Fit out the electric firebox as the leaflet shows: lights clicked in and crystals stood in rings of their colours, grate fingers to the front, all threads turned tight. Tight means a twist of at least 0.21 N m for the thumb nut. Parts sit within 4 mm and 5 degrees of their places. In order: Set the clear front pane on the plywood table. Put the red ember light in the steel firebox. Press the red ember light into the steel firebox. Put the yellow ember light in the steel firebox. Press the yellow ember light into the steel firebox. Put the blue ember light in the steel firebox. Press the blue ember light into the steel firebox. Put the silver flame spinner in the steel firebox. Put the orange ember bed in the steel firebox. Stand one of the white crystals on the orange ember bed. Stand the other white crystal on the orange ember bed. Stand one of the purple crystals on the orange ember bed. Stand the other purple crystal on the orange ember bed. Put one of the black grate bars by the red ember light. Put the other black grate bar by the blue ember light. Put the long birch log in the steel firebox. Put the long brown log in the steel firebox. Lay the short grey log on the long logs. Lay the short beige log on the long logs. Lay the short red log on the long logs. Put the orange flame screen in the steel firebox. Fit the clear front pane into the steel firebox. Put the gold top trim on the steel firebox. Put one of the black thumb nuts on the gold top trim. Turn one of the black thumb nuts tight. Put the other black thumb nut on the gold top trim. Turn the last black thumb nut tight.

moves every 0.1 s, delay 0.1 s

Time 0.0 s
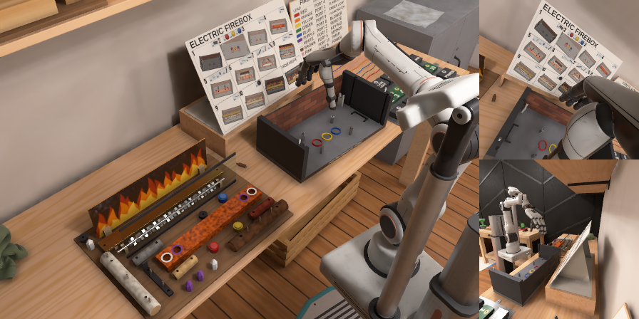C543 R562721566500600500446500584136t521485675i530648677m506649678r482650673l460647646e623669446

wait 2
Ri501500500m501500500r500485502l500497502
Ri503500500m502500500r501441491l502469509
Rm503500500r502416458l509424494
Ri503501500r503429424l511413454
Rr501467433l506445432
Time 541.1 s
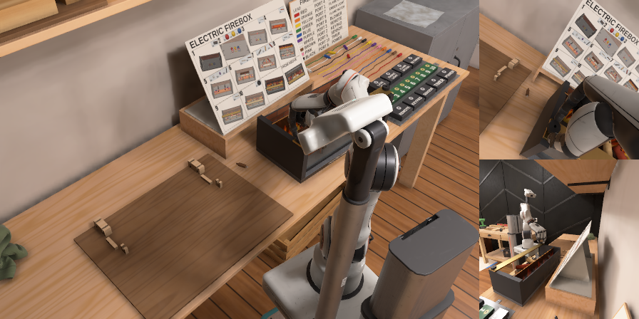C543 R551752546496600499434498575014t520542677i522591679m509564599r486558589l469557580e569670425

Rt491499500i508501500
Rt484504500i515496500
Rt483509500i517492500
Rt489510499i511491499
Rt498510499i503491499
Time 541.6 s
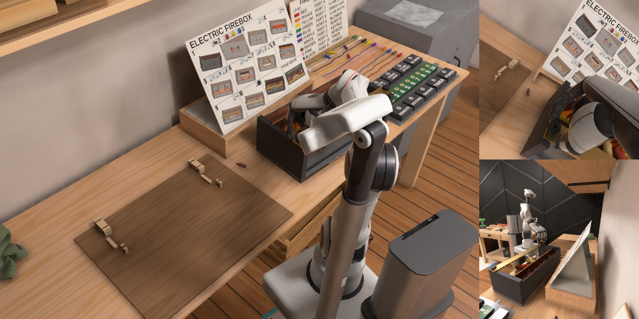C543 R551752546496600499434498575009t503546677i539588679m509564599r486558589l469557580e569670425

Rt505510499i496491498
Rt508509499i494491498
Rt508505500i495494499
Rt508504500
Rt509503500i495495498
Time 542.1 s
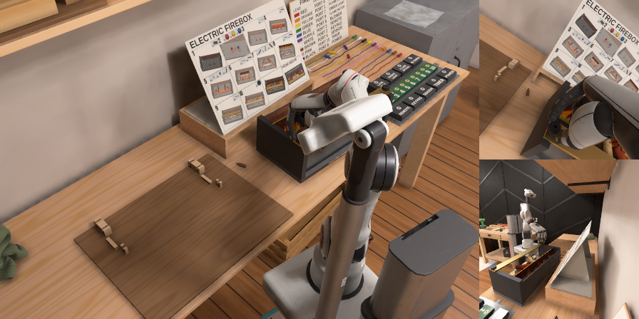C543 R551752546496600499434498575000t504553677i538583679m509564599r486558589l469557580e569670425

Rt510503499i493495497
Rt512503498i492496497
Rt513504498i492495497
Rt512505498i492494498
Rt511507498i493493498
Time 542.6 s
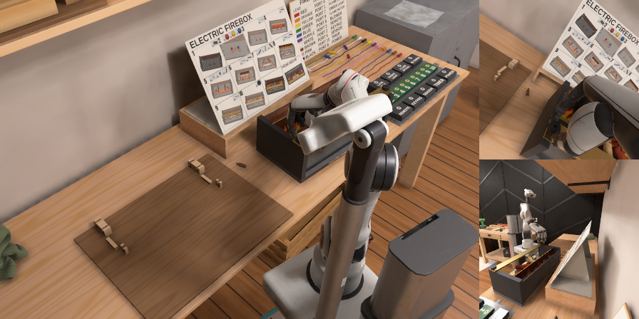C543 R551752546496600499434498575009t513546677i528589678m509564599r486558589l469557580e569670425

Rt509508498
Rt504498500i498502500
Rt502495500i499505500
Rt500495500i500505500
Rt494497500i505503500
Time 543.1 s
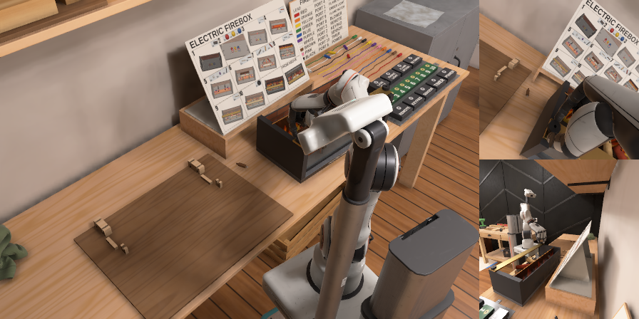C543 R551752546496600499434498575015t521542677i522592678m509564599r486558589l469557580e569670425

Rt487502500i513498500
Rt482508500i517493500
Rt485510500i514491500
Rt494510499i506491499
Rt503510499i498491499
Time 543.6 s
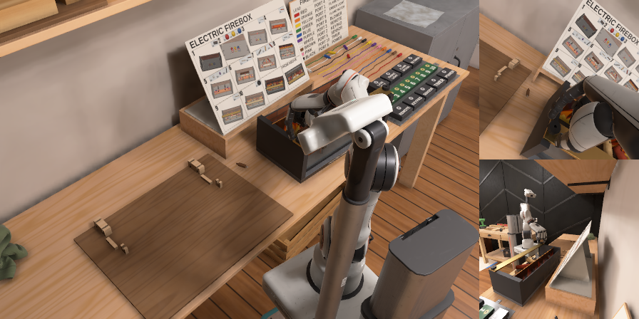C543 R551752546496600499434498575006t501548677i541586679m509564599r486558589l469557580e569670425

Rt507510499i494490498
Rt508505500i495494499
Ri496495498
Rt508503499i495496498
Rt509502499i494496498
